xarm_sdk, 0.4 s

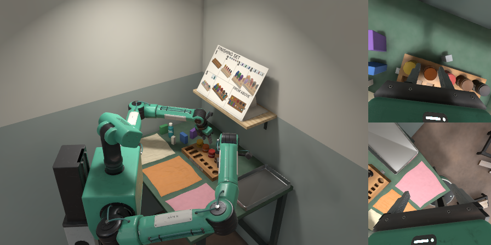R 534 68 266, 0 0 -100, 0 -100 0, 110. L 509 611 98, 26 19 -95, 61 -79 1, 47. Base. Camera 299 -1094 1321, 3 84 -54, 100 -5 -1
right.set_servo_cartesian([533.5, 68.1, 266.2, 179.9, 0.1, 0.0])
right.set_gripper_position(850)
left.set_servo_cartesian([508.7, 610.6, 98.2, 179.3, -19.0, 38.1])
left.set_gripper_position(366)
base.move(0.0, 0.0, 0.0)

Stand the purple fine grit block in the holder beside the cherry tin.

right.set_servo_cartesian([533.8, 68.3, 266.5, 180.0, 0.1, 0.0])
left.set_servo_cartesian([475.2, 679.6, 96.9, 179.7, -17.2, 41.4])
